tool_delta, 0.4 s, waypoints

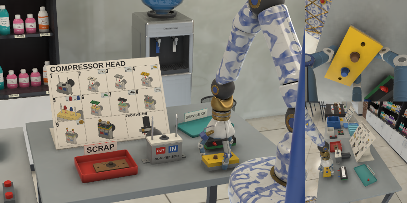R 222 778 1494, 0 100 1, -30 -1 95, 66, tips 0 -45 146, 32 21 146, -32 21 146. Base. Camera 797, 0 36 93, 100 -1 0

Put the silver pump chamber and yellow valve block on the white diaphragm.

R499500428500500500485t500514498i495490498m506489498 B500500500
